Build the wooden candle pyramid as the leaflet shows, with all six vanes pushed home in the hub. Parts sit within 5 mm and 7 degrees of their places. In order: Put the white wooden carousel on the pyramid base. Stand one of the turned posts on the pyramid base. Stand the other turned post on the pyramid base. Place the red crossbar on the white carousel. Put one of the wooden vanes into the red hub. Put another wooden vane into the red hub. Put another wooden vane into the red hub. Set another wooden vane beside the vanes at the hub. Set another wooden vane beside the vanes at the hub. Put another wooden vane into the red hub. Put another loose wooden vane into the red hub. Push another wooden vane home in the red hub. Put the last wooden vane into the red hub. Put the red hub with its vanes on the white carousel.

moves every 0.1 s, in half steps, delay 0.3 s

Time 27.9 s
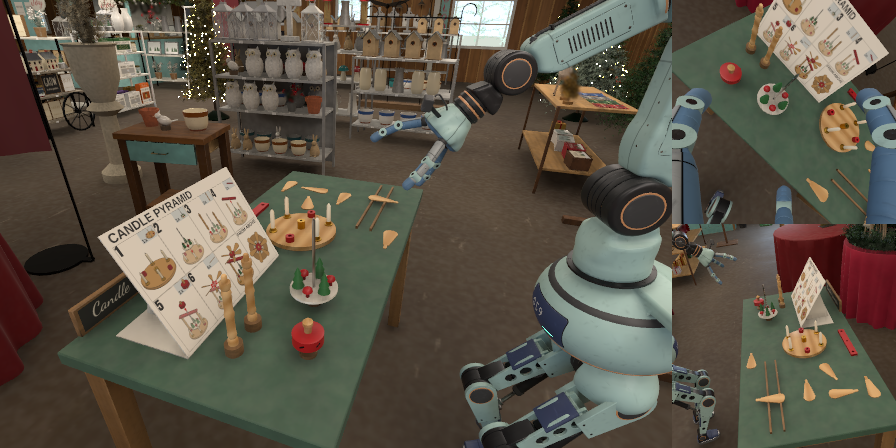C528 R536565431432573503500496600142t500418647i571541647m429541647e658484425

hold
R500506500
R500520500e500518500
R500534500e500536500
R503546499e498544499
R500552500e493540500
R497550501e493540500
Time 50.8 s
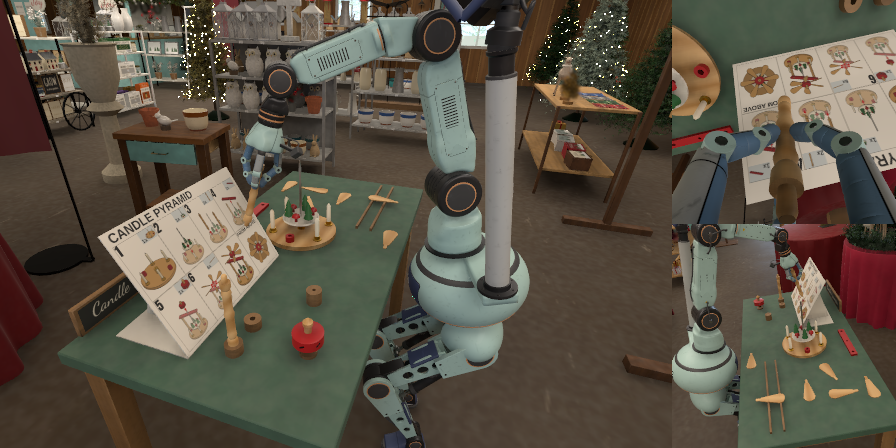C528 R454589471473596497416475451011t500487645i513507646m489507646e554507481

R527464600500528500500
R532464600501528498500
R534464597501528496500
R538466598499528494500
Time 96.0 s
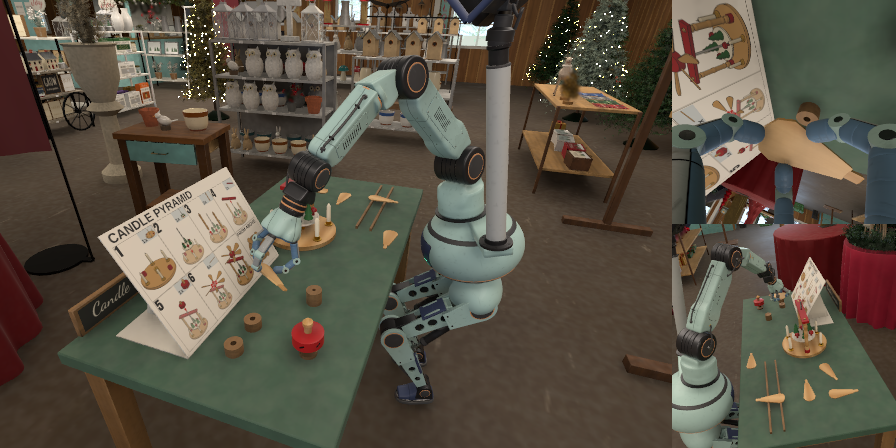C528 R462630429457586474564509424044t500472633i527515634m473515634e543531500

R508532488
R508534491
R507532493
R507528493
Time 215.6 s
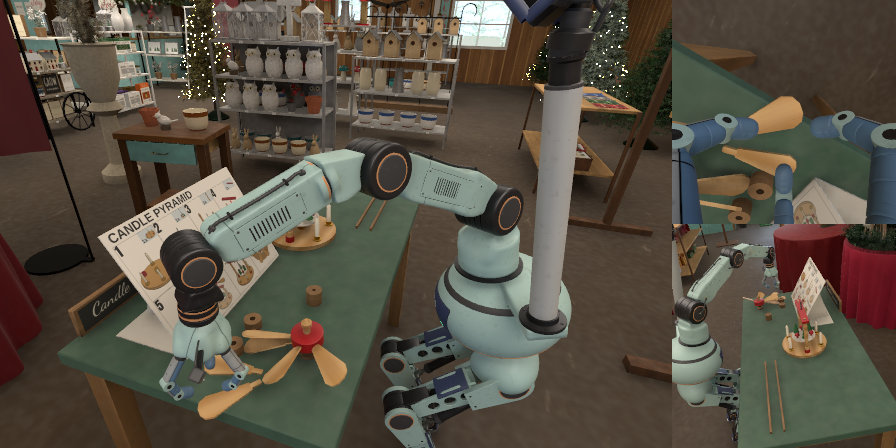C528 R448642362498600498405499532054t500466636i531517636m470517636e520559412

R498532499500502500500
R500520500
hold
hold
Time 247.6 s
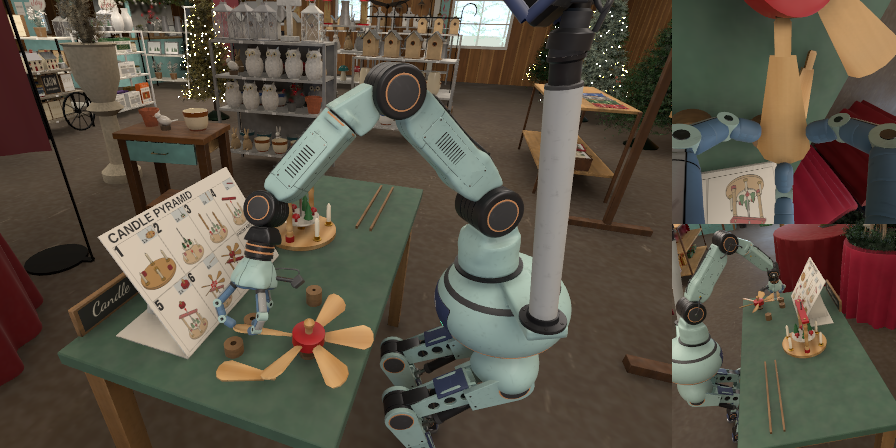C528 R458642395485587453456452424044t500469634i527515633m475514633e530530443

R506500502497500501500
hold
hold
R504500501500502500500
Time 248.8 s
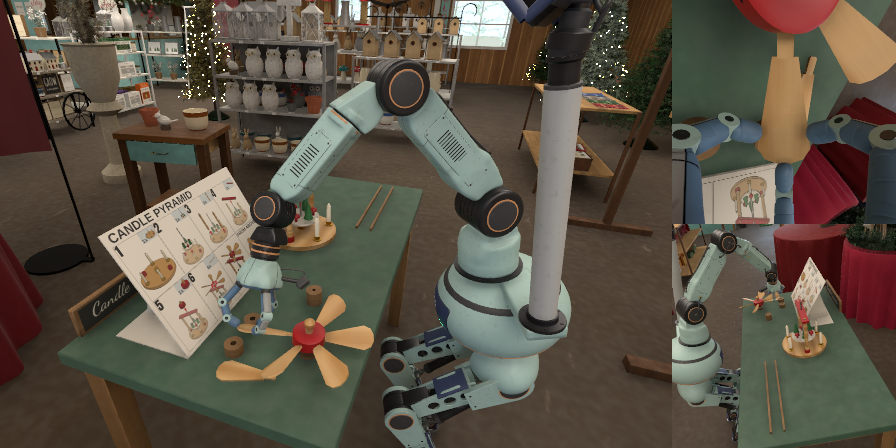C528 R460642395483587453455451425044t500469633i526516633m475515633e531528444

R518502498
R516502498
hold
hold
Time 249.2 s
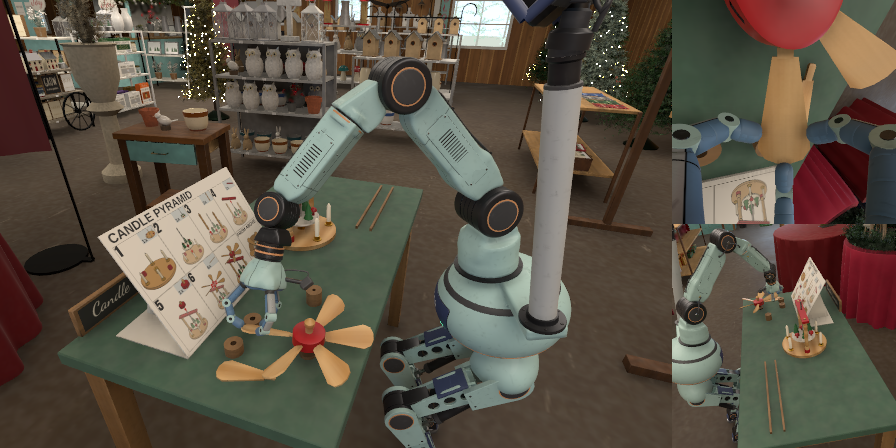C528 R462642395483587453455451425044t500469633i526516633m475515633e532527444

hold
R501508498498500489500
R497514498497496483500
R497512486499484487500t500522485i475480479
R500504471501472496500
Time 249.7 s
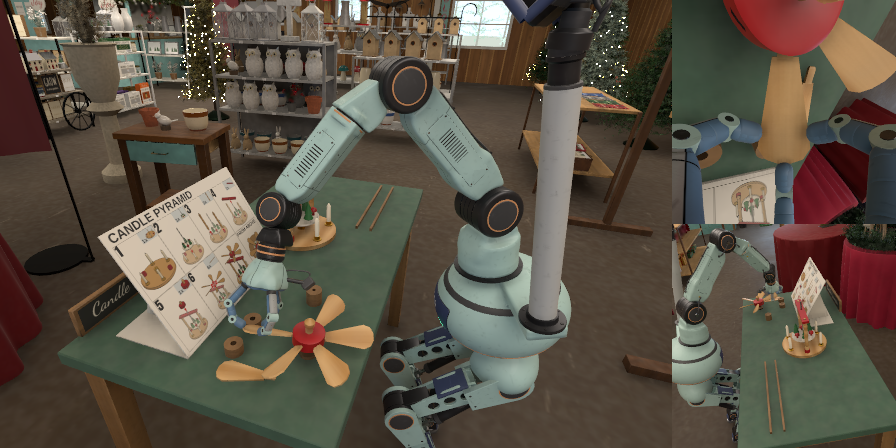C528 R463643395483587453455451425044t500469633i526516633m475515633e533527444

R503500463501464498500
R506500463500462500500
R509500465500464500500
R511500466500464500500
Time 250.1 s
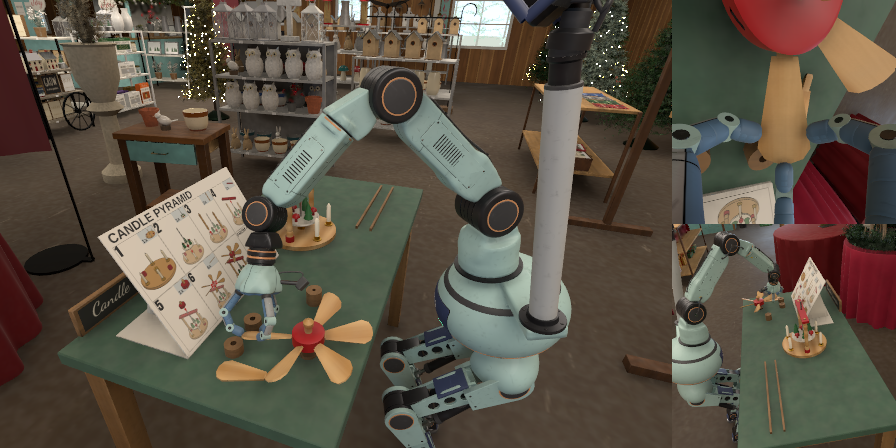C528 R462645392495587451460454421044t500469633i526516633m475515633e528532442

R513500466498464499500
R515500467498464499500
R517500468500464500500
R519500467500464500500
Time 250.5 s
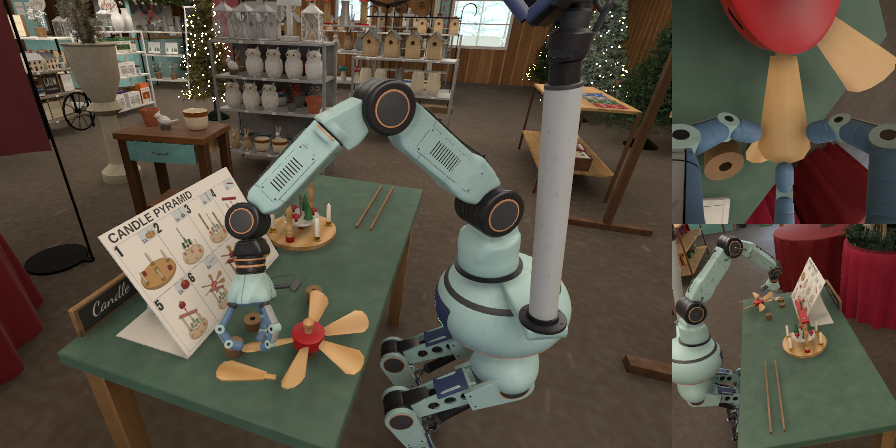C528 R464644384509588452484454413044t500469633i527515633m475515633e524537438

R521500468500464500500
R523500469500464500500
R525500473498464499500
R527500474498466499500
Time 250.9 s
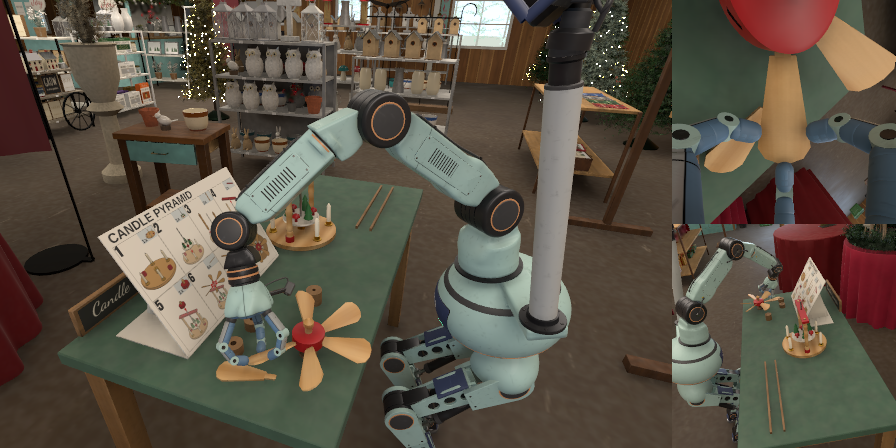C528 R468644377522587457508454412044t500469633i527515633m476515633e521542433

R527500477500466500500
R529502478500464500500i474481480m522485483
R530500479500464500500
R531500482500464500500
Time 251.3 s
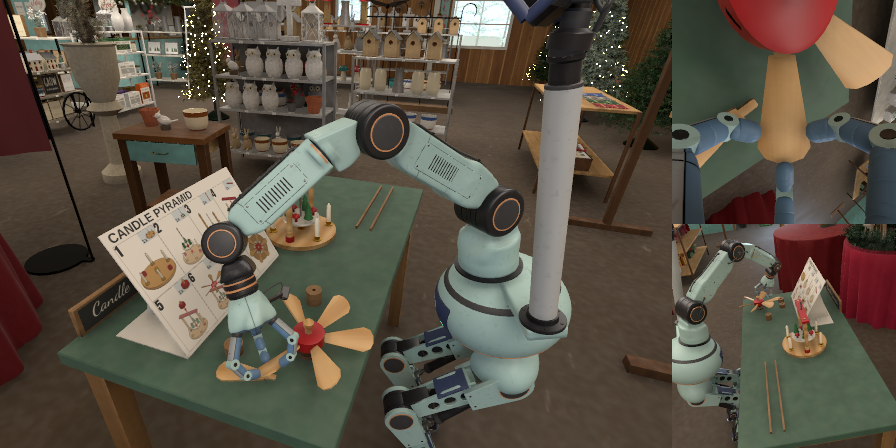C528 R473644372532587463529454416044t500469633i527515633m476515633e520546428

R532500485498466499500
R533500486498466499500
R527500489499474502500
R517500492499482502500
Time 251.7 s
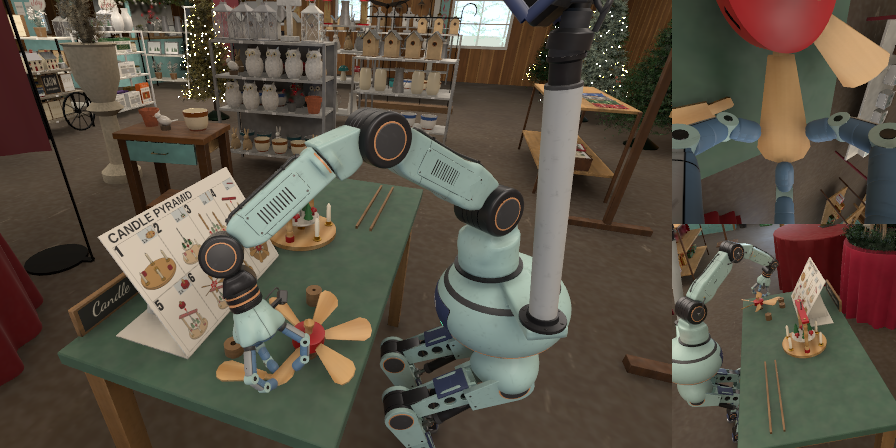C528 R481644368542587475553454429044t500468633i527514633m476514633e521548423

R511500495500488500500
R508500496500492500500
hold
R501500496
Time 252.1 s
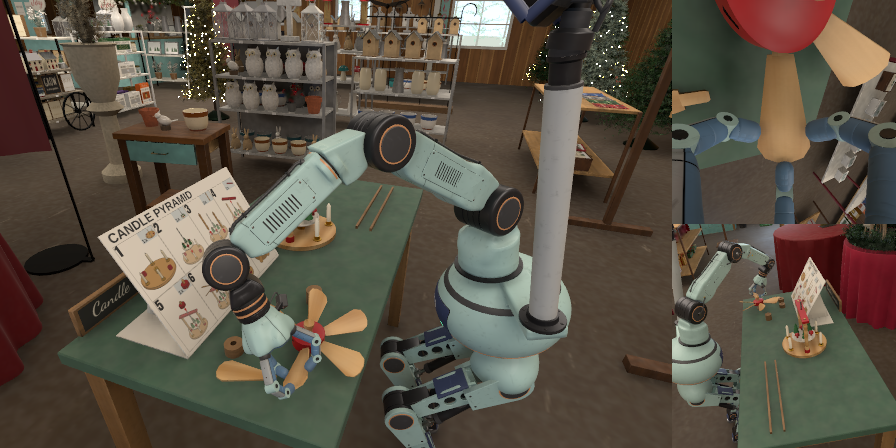C528 R487644367546587483566454441044t500468633i527514633m476514633e522549420

Ri474482480m521484483
hold
R499500497
R499496497496502499500
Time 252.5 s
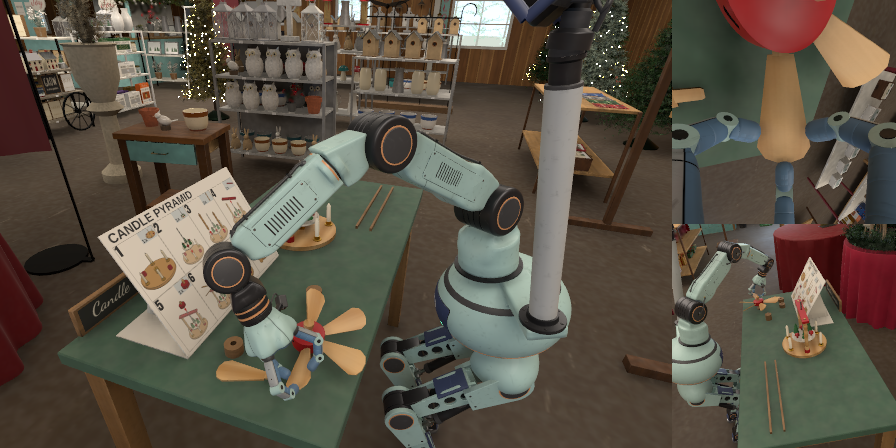C528 R488644367547587485569454444044t500468633i527514633m476514633e522549419

R500494500492502497500
R499492502491502496500
R499492502491502496500
R498492503491502496500
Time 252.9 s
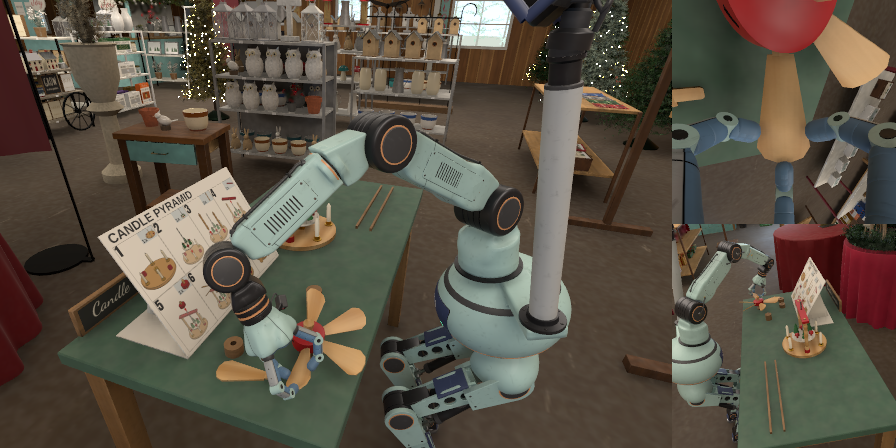C528 R488644367547587484569453445044t500468633i527514633m476514633e522549419

R499494504492502497500
R499496504
R501500506
R501502506m520484484
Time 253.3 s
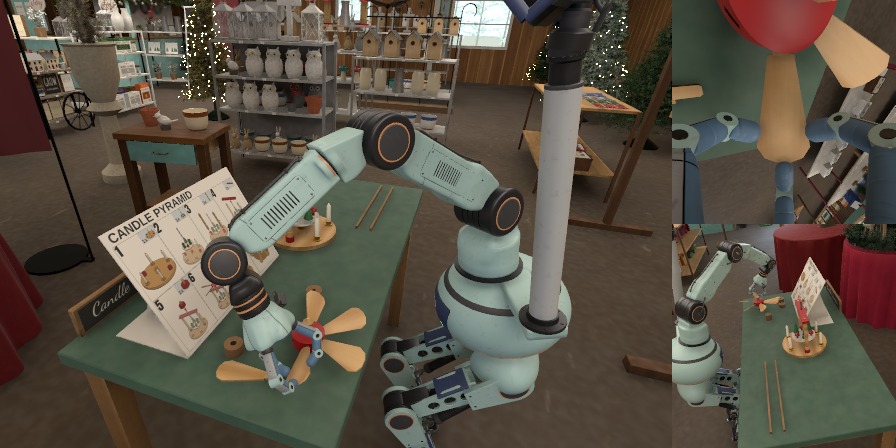C528 R488642367549584478568447449044t500468633i527514633m476514633e521548421

R500502507
hold
hold
R501504503504502498500
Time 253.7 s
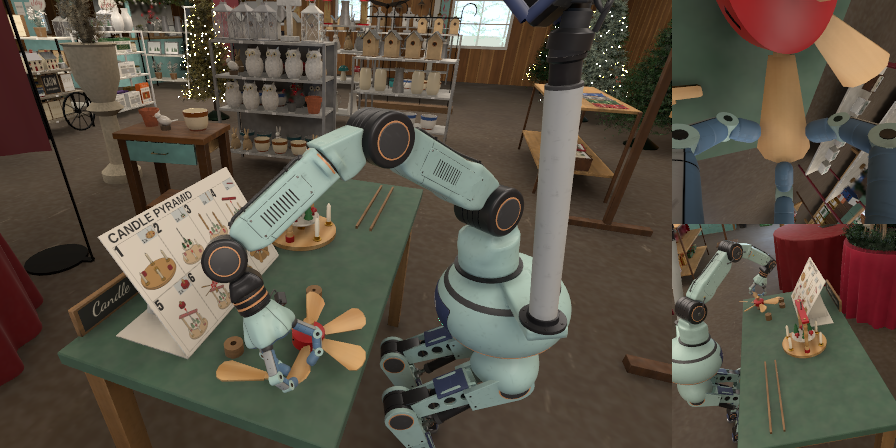C528 R488642368549584477568447449044t500468633i527514633m476514633e522547422

R499508497508500496500t500518489i479486486m516488488
R498510496509500497500t500507497i492495497m506495497
R499508494508502496500t500499501i501500500m499501500
Rt500497504i503501501m497502500
Rt500496505i505503503m496503500
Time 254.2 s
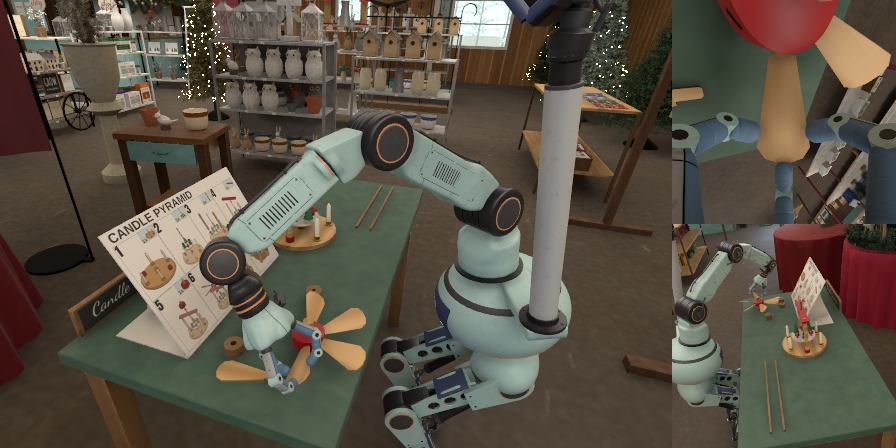C528 R488643368550584478567447449044t500468633i527515633m475514633e521549421

hold
Rt500499500i503502503m495503504
Rt500500499i501501502
hold
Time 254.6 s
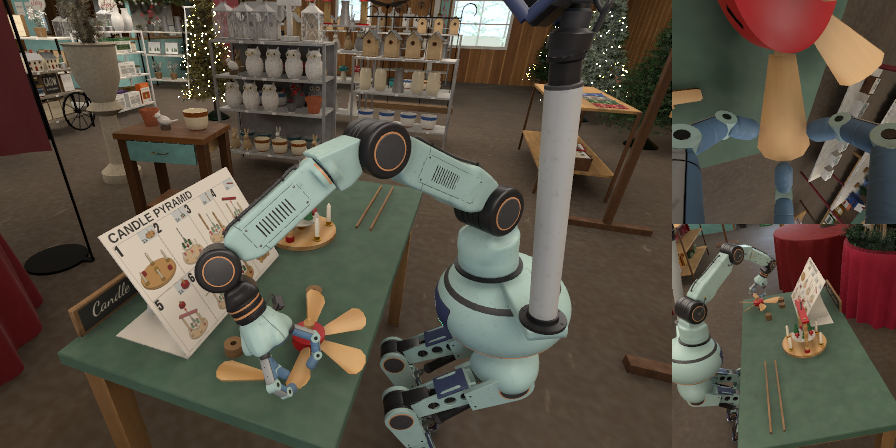C528 R488644367552583482566447446047t500466636i528515634m474515633e520552420

hold
hold
Rm501500500
hold
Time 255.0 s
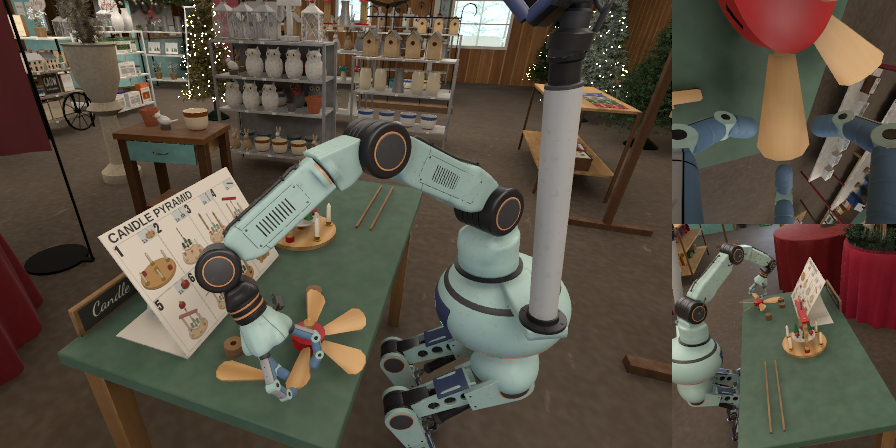C528 R488644367552583482566447446056t500464637i532518637m468518637e520552420

hold
R492478502t500501500i499500499m501499499
R482456505502500501500
R478448507506506502500t500501499
R479454506511514502500
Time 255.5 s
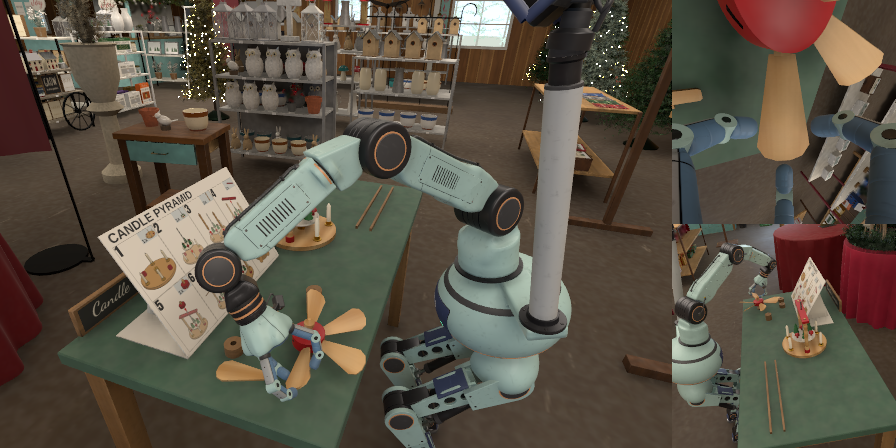C528 R488644367552583482566447446056t500464637i532518637m469518637e520552420

R478472507514522504500
R477490509518526505500
R476500511520530506500
R476506511520532506500
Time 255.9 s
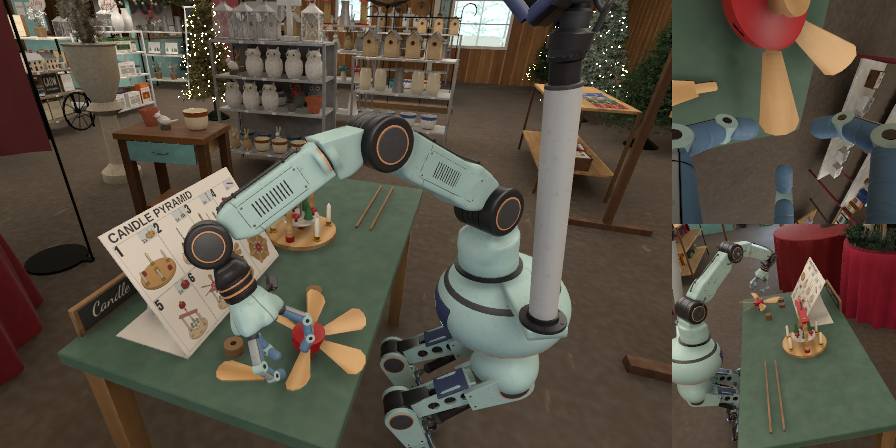C528 R483633368549585483562452438054t500466636i530517637m470517636e521549421

R476508511519532508500
R476510511519532508500
R476510511519532508500
R475510512517532507500
